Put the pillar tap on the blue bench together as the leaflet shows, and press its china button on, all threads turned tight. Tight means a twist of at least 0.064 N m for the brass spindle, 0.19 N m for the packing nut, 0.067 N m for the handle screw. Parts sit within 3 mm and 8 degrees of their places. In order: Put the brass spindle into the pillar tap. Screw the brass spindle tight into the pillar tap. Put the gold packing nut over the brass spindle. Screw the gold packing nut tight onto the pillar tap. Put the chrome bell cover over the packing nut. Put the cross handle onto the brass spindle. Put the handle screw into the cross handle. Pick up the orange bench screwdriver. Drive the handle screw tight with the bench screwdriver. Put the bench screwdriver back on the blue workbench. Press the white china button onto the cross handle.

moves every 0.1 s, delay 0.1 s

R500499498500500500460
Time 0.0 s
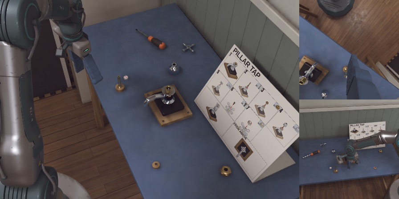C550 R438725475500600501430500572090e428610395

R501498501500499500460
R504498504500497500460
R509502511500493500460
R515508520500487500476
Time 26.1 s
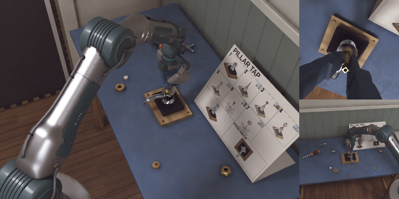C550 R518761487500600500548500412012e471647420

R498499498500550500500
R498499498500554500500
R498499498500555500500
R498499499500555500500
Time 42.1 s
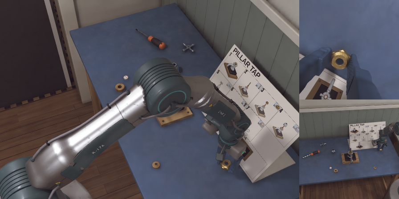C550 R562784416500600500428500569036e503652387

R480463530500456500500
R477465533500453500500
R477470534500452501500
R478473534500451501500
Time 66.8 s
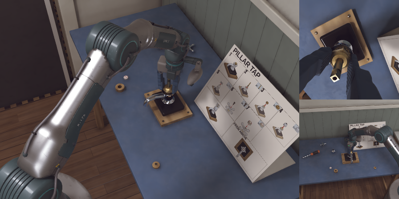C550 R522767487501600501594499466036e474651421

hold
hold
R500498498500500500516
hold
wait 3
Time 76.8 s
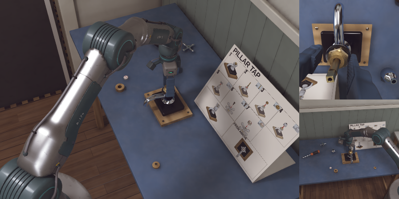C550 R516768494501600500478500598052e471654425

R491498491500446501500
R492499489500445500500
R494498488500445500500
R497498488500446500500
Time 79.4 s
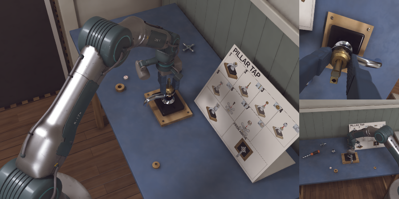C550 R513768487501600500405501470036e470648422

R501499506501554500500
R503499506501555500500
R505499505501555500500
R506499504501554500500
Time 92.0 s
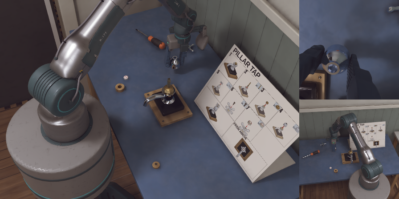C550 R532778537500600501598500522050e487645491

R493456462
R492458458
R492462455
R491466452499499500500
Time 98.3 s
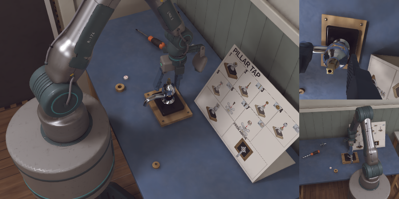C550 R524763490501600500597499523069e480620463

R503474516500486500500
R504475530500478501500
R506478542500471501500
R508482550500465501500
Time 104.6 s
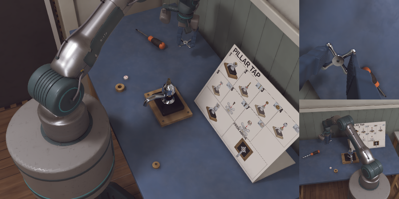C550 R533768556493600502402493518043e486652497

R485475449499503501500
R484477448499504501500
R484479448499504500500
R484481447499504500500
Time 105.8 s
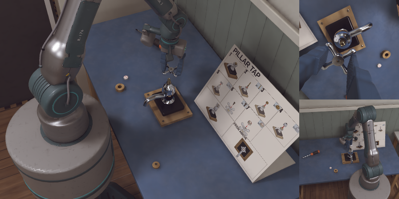C550 R514749495494600504405493531043e468612459

R499504496
R499502499
R499500500
hold
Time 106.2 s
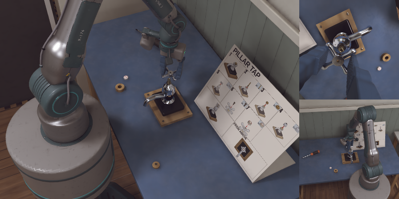C550 R513751494494600503405493531043e469612458

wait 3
R499498498
R499499496500501500500
R498499495
R498499495
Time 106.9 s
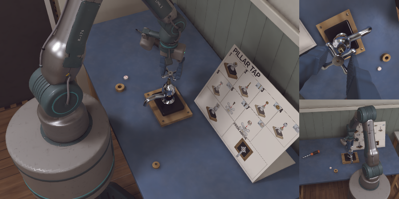C550 R513751493494600503405493532043e469612458

R498499495
R498499495
R497499495
R497499495
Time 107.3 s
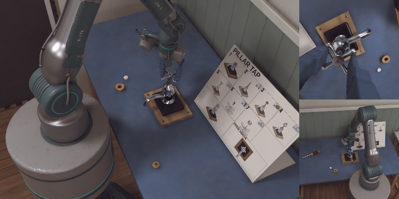C550 R512751491494600503406493532043e469611457

hold
R500499498
R500501499
R499503499
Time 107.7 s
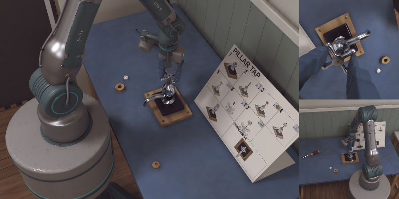C550 R512751490494600503406493532043e468611457

R499504499
R499504499
R499498499
hold
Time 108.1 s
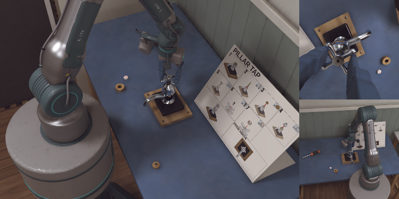C550 R512753490494600503405493532043e470612457

R499497499
hold
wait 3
R499499499
R499500499
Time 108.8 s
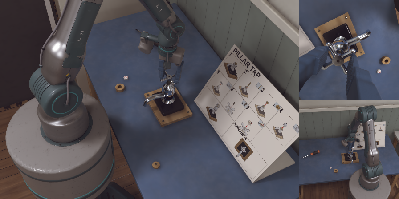C550 R512752490494600503405493532043e469612457

R499501499
R500501499
R500501499
R499501499
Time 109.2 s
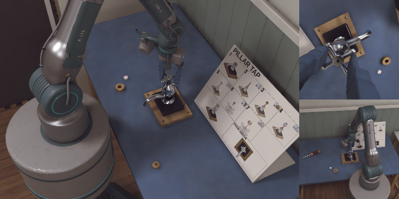C550 R512753490494600503405493532043e470612458

hold
R499500499
R500501499
hold
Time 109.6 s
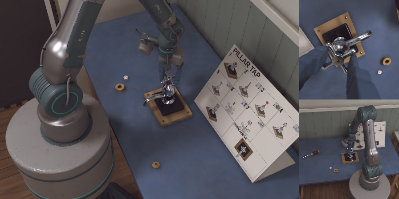C550 R512754490494600503405493532043e470612458

R499500499
R499501499
hold
R499501499
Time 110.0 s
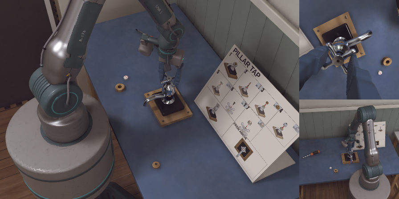C550 R512755490494600503405494532043e471613458

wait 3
R500500499
R499500498
R498501499
hold
R499500499
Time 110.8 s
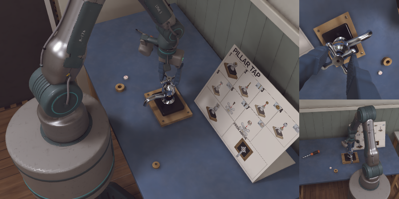C550 R512755490495600503405494532043e471613458

R499500500
R499501500
R500501500
R500501499
R501500498
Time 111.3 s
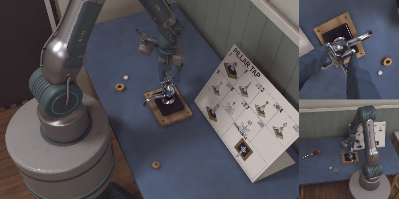C550 R512755490494600503406494532043e471613459

hold
R500501498
R499501497
hold
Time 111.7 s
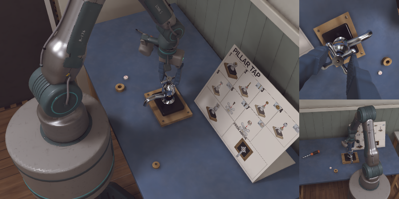C550 R512755490494600503405494532043e471613458

R499500496
R498500496
R497500497
R496501497
hold
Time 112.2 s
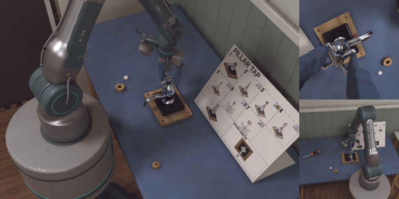C550 R512755490494600503405494532043e471613458

hold
R496500499
R496501499
R496501499
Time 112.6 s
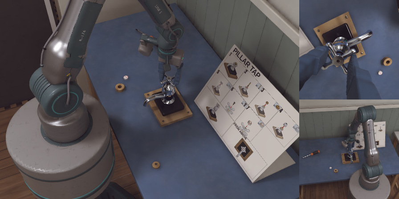C550 R512755490495600503405494532043e470613458

R497501500
R497501501
R498501501
R499501500
R500501501
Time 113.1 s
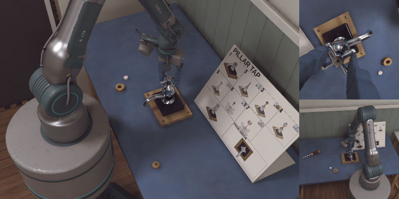C550 R512755491495600503405494532043e471613459

hold
R501501500
R502501500
R502501499
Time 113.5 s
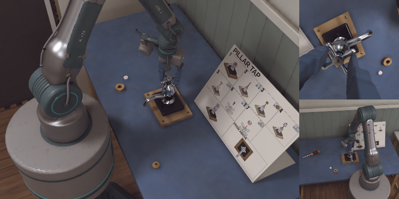C550 R512755491494600503406494532043e471613459

R503501499
R503500498
R503500497
R501500497
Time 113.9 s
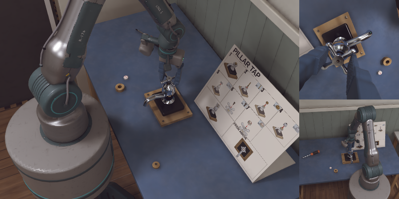C550 R512755490494600503405493532043e471613459

R500500497
R499500498
R498500499
R497500500500499500500
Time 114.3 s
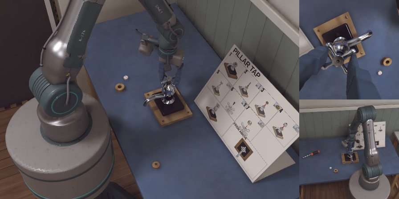C550 R512755490494600503405493532043e471613458

R497501500
R497501500500499500500
hold
R498500499
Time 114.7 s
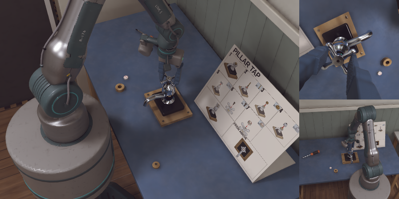C550 R512755491495600503405494531043e471613459

hold
R497501499
R496501499
hold
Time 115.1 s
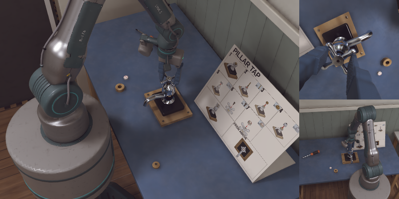C550 R512755490495600503405494530043e471613459

R495501498
R494501498
R493501499
R494501499
R496501499500500501500
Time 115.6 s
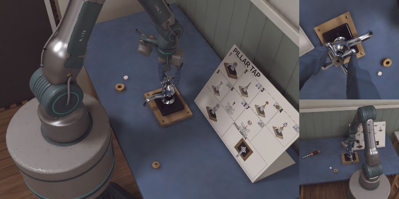C550 R512755490495600503405495530043e470612458

R498501499500500500500
R499500499
R500499499499499500500
R501498499
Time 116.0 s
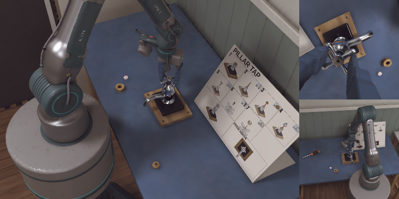C550 R512755490496600503405495530043e470612458

hold
R501499499
R501500499
hold
R500501499
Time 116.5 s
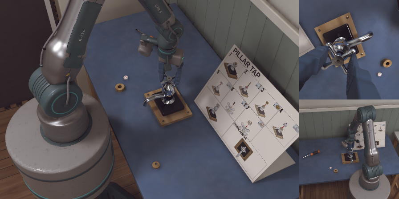C550 R512755490495600502404495529043e471613459

hold
R499501499
R499500500
hold
R498501500
R498501501501500500500
R498500503
hold
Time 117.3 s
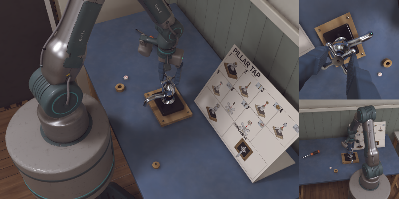C550 R512755490496600502404495529043e470613459

R497501503
R497501503500500500500
R498500502500501500500
R498500501
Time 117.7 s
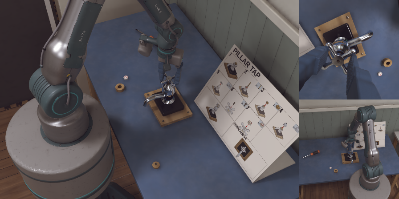C550 R512755491496600502405495530043e470613459

R499501499501502500500
R499501498
R499500497500501500500
hold
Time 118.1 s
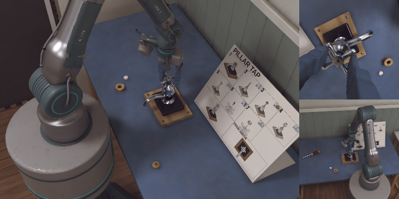C550 R512755491496600503405495532043e470613458

R499501497
R499501498
R499501498500500501500
hold
R500500499
R500501500
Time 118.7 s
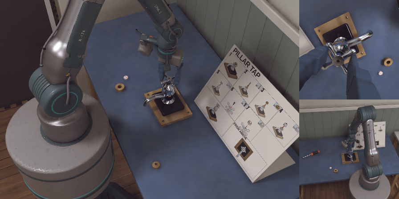C550 R512755490495600503405495532043e471613458

hold
R502501500
R502500501
R503500501
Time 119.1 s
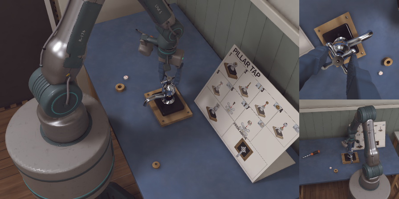C550 R512755490495600503405494532043e471613459

R504501501
R505501502
R503500501
R501500500500500499500
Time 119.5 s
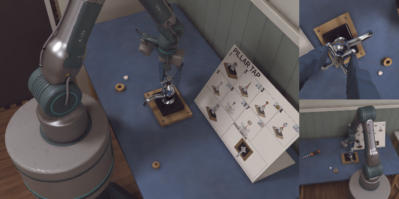C550 R512755490494600502406494532043e471613459

R500500500
R499499500
R498498499
R497496499500501500500
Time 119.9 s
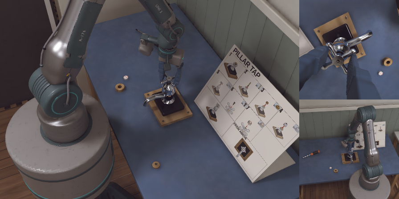C550 R512755491495600502406494532043e471613459

R497497498
R497499498
R497501498
hold
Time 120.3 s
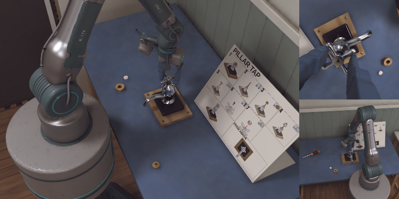C550 R512755491495600502406495533043e470612459

R498501498
R498501499500499500500
R499500499
R499500498
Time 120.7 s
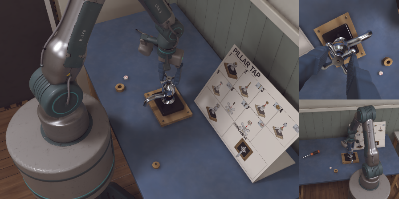C550 R512755491495600502406495532043e470613459

R499501498
R500501498
R501501497
hold
R501501496
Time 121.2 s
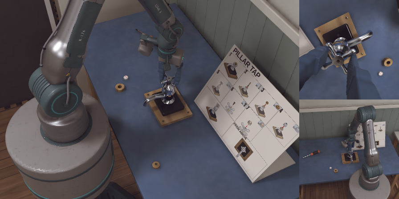C550 R512755490495600502405495532043e471613459

R502501495
R502500494500500500500
R501501495
R500501497499499500500
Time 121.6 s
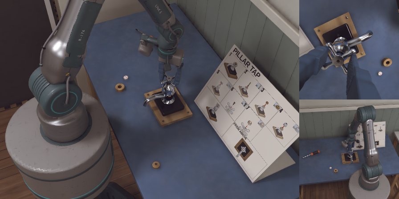C550 R512755490495600503405494531043e471613458

R499500499499498500500
R497500500500497500500
R497501501500497500500
R497501502
